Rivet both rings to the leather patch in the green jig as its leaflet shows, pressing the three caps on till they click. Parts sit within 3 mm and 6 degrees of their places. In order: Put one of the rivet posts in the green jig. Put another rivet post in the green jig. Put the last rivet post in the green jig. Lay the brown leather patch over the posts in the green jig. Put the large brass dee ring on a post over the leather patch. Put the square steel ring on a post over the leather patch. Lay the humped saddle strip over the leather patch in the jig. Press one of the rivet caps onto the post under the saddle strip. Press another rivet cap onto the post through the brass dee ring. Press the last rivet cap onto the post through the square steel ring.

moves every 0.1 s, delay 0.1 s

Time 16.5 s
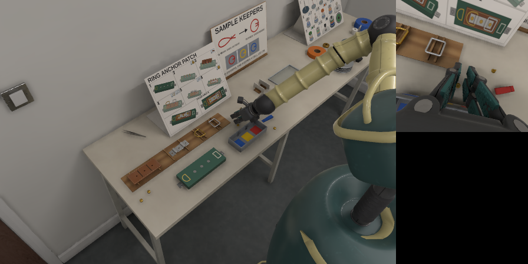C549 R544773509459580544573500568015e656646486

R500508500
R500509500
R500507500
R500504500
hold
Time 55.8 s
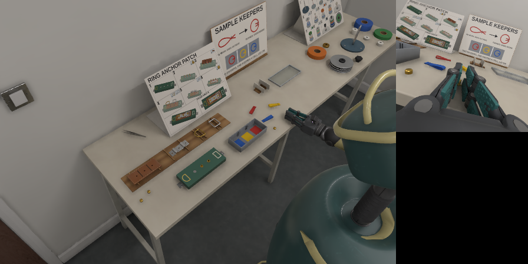C549 R610778520425503567567500575012e734755395

hold
hold
hold
R500500499501500500510
hold
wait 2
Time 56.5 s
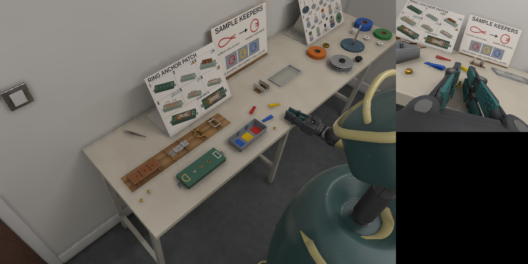C549 R610778520425503567567500575022e734755395

hold
R499499500
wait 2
R500494500499501499500
R499489500497502497500
R497490500494504494500
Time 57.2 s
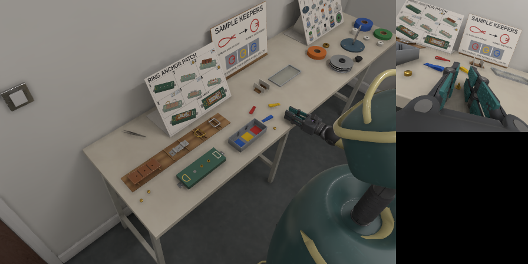C549 R610776520427506568568500574022e734756394

R496494501491506491500
R496495502489507489500
R496495502488508489500e485522503
R496496502487508489500e486517511
R496496502487508490500e488510519
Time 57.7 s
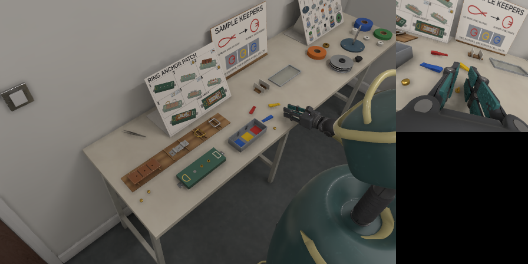C549 R608773521440534573577500564022e727767394

R497495503487508490500
R497496503486509490500
R497496503486509491500
R498497504486508491500
R498497503485508491500
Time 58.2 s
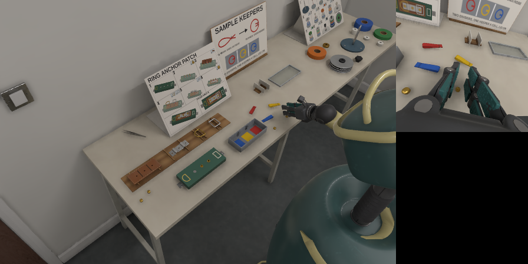C549 R607771523460561569586500550022e723763412

R498497503485508492500e494477544
R498498503486507493500
R499499502488506495500e500468536
R500501501492504497500e505468525
R501503499496502498500e505476514
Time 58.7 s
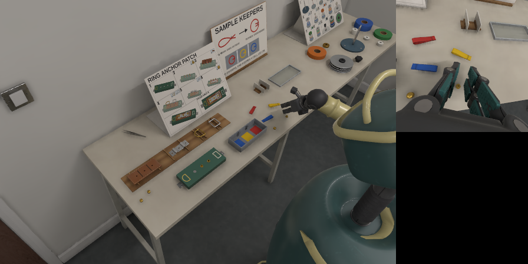C549 R607771525476579557592500539022e723749431

R500502499498501499500
hold
hold
hold
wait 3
R501505501500500500493
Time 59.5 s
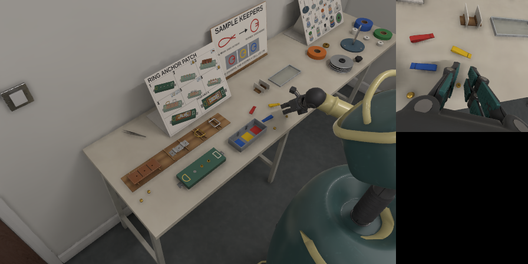C549 R607771524477580556592500538022e723746433

R501510501
R500511501
R499509500
R500505499
R500501499
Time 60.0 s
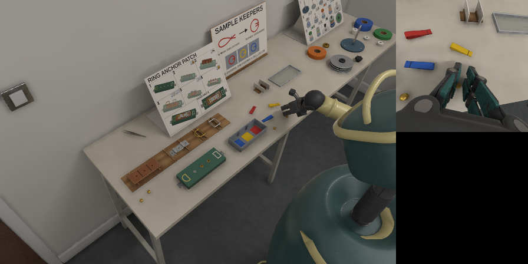C549 R607776525477580555592500538015e723747432

hold
hold
R500499500500500500485
hold
hold
hold
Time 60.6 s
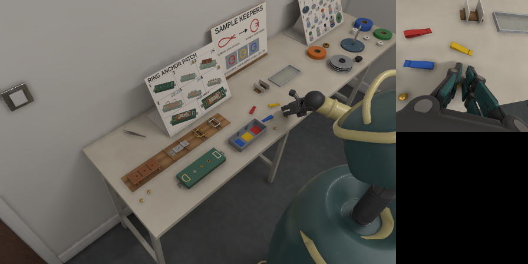C549 R607776525477580555592500538004e723747432

hold
hold
R497491498500499500500e499499502
R494482495500497500500e499496504
R485476489500492500500e500490508
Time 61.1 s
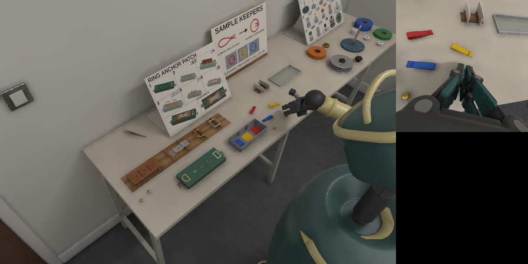C549 R606772524476580555592500540004e723746432

R475473482500486500500e500485512
R468475477500483500500e498483515
R463480474500482500500e497482517
R461486472500482500500e495479520
R460490470500482501500e493478521
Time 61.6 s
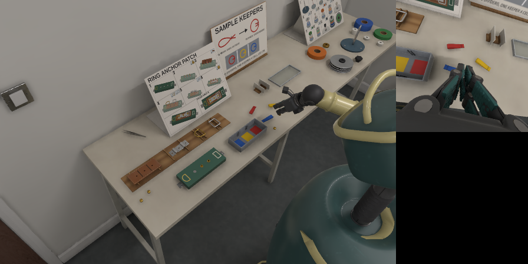C549 R589761511461580546576499565004e722736441

R459494469500481501500e494475522
R459496470500481501500e491469526
R461498472499482501500e489462528
R463499472499483501500e487452530
R471499478499486501500e487451526
